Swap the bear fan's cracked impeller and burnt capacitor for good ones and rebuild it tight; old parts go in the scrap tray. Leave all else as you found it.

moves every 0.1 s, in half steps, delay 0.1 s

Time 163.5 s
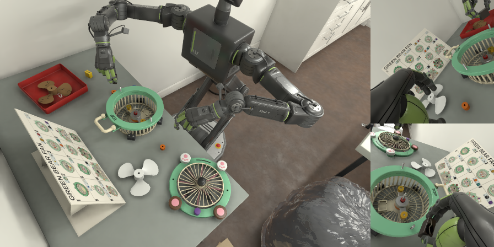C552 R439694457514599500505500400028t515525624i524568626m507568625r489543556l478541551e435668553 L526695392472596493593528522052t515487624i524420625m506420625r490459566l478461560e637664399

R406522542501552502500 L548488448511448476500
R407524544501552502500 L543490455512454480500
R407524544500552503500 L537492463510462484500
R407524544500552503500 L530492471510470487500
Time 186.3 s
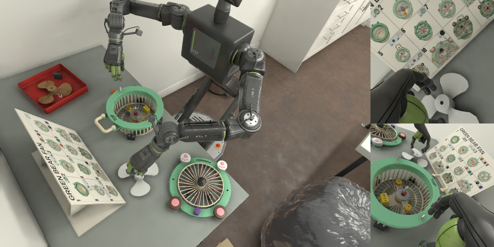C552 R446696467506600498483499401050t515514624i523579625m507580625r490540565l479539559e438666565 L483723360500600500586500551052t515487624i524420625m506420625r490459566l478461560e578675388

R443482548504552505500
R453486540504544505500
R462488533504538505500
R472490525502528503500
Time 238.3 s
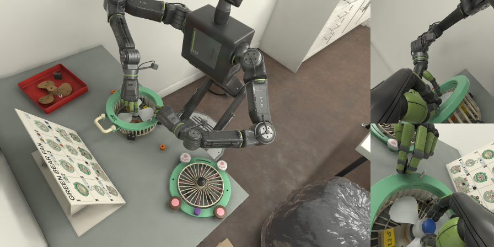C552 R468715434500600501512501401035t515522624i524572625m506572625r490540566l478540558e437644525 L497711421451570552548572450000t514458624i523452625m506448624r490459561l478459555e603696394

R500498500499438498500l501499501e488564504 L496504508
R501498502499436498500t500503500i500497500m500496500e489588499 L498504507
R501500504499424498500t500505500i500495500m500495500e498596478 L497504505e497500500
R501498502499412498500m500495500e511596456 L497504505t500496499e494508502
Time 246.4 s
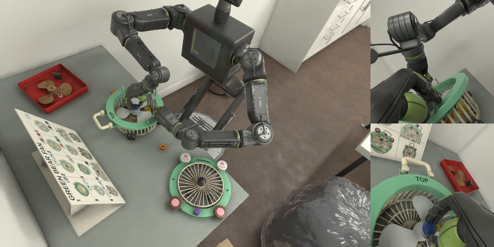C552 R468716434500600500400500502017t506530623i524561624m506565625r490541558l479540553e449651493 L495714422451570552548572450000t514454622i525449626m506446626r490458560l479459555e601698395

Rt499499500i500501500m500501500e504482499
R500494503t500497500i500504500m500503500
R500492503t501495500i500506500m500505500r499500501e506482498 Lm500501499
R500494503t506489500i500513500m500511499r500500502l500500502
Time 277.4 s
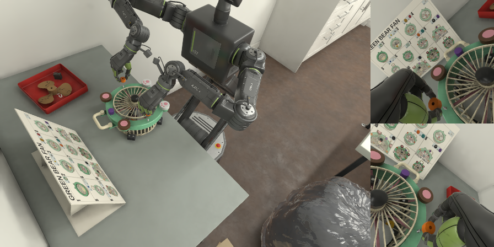C552 R451697458500600500419500442009t515529624i515562626m507545562r490543556l478542551e437640541 L485698411500600500581500558009t515469624i515437626m506455563r490457556l478458551e571663389

R500514500 L503512500
R501514502 L501514502
R503514500 L501516502
R503516500 L501516502
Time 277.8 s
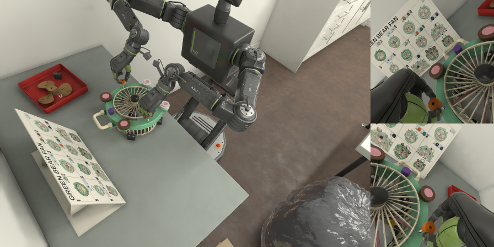C552 R451700458500600500419500442009t515529624i515562626m507545562r490543556l478542551e436641540 L485701411500600500581500558009t515469624i515437626m506455563r490457556l478458551e571665389

R503518500 L503516500
R501518502 L503518500
R501516502 L503516500
R501512502e501500494 L501512502
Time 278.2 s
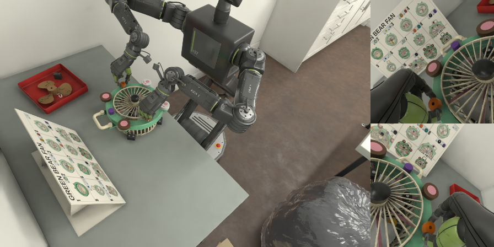C552 R451705458500600500419500442009t515529624i515562626m507545562r490543556l478542551e436643540 L485705411500600500581500558009t515469624i515437626m506455563r490457556l478458551e572667389

R503506500 L502506503
hold
L503498500
hold
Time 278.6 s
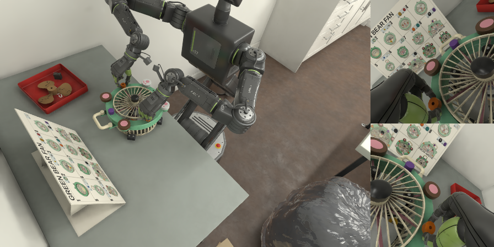C552 R451706457500600500419500442009t515529624i515562626m507545562r490543556l478542551e436643539 L485707411500600500581500558008t515469624i515436626m506455563r490457556l478458551e572668389

Rt502517495i503484495 Lt502485495i503515495
R501502502t502518494i503483494 L501500502t502484495i503516495
R501504502500504500500 L501504502500506500500t502483495
R501504502501526502500 L503504500500534500500
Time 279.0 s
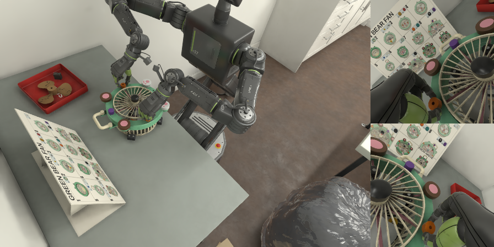C552 R451706457500600500419500442009t516530624i516562626m507545562r490543556l478542551e436643539 L485707412500600500582500558008t515469624i516436626m506455563r490457556l478458551e572668389

R501504502501550502500 L503500500500564500500
R503502500501562502500 L503498500501578502500e544500491
R504502502501560502500 L503498500500574503500
R502502503501538502500 L502496499500546503500
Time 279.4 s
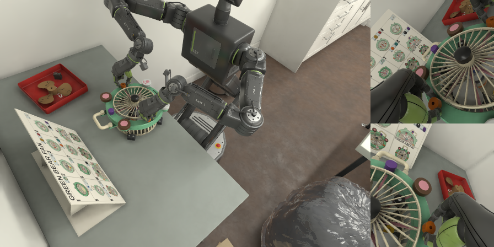C552 R451706457500600500403500474009t515530624i516562626m507545562r490543556l478542551e436643530 L485708411500600500599499515008t515469624i516436626m506455563r490457556l478458551e579669387

hold
L501496502500502500500
hold
R501502502t502513496i502487496 Lt500488496i501513496
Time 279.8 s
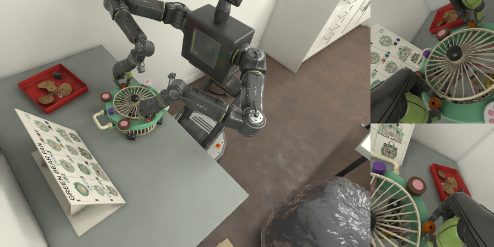C552 R451706457499600500401499485009t515530624i516562626m507545562r490543556l478542551e437642525 L485707411500600500600500502008t516469624i516436626m506455563r490457556l478458551e581669387

R503500500t501505499i501495499 L500496500t500496499i500504499
R504498502500492500500t500499500i500501500e501494504 L500494500500492500500t500501500i500499500
R504498502499460498500t500497500i500503500e496496539 L500494500500460500500t500503500i500497500
R504498502500426497500t500496500i500503500 L500496500500426500500t500503500i500496500
R502498503500408497500 L501498504500408500500
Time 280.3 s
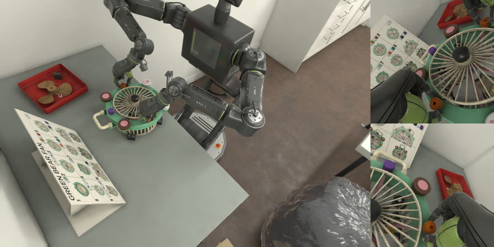C552 R452706457500600500406500465013t515528624i515566626m507545562r490543556l478542551e437642529 L485707411500600500597500522013t516472624i515434626m506455563r490457556l478458551e580669387

R500498503499406498500t500505500i500497499m500498512r500497510l501497509e493522597 L501498504499406498500t499494500i500506500m500502511r500503510l501503509
R500500503499406498500t500505500 L500498503499406498500t499494500i500506500
R501498502498418497500 L500498500499418498500i500507500e428492525
R503496500497484500500i500499500 L502500499499484498500t501497499i500505499
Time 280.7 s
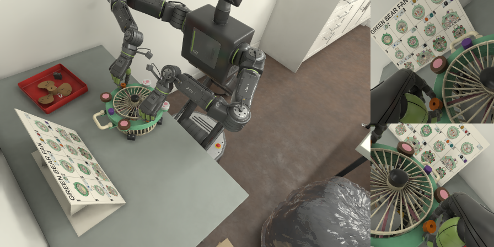C552 R451706458500600501450501413009t515530624i515566626m507543573r490540565l479539559e435646548 L485707411500600500561500579009t514471625i515435626m506457573r490460565l479461559e567668390

R503496500498554501500t500503499i500495499e499486460 L503500500500554500500t503492497i501508497m500500499r500500499l500500499
R506496495501590502500t501507498i501490497m500500497r500500497l500500498 L507500499500588500500t503489497i501509497m500500497r500500497l501500497
R505496496500598503500t501507498l501500497 L506498498500596500500i501510497
R502496499500598503500t502508498i501491498m500500497r500500497e508480398 L503498500500598500500t499490498m500500497r500500497l501499497
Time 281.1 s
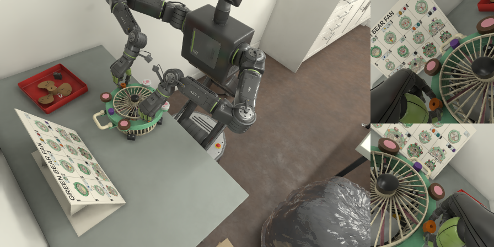C552 R452706458500600501421501438008t514530624i515565625m507543572r490540564l479539559e435645543 L485707411501600500586500551008t517470624i515436626m506457572r490460563l479461557e572668389

R500494500500588503500t502506499i501494499m500500498 L501498502500588503500t498493498i501508498
R500494500500554503500t500502500i500498500m500500501r500500501l500500501 L503496500500554503500t499497499i500502499m500500501r500500501l500500501
R500496500501512502500t500499500i500502500 L502498499501512502500t500501500i500498500
R501496502502464499500t501498500i500503500 L501498502502464499500t500503500i500497500
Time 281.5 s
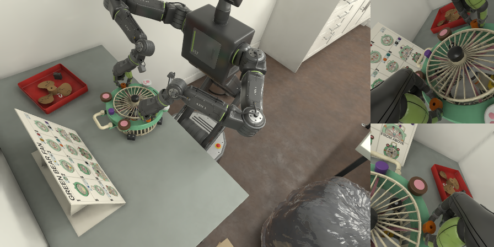C552 R452706457500600500401500483010t513529624i515565626m507543571r490540563l479539557e437642526 L485707411500600500600500503009t517471624i515436626m506457571r490460562l479461556e580669387

R502498503500426497500t501499500l500500501e490506574 L501498502500426500500t500503500i500496500
R501500504499410498500 L499498506500408500500e449486510
R501500504499406498500t501505500i500495500m499500502r500500502l500500501 L499498506500406500500t498494500i500506500m500500503r500500503l500500502
R500498503499404498500l500500501 L500498503499406498500t498494500i500506500
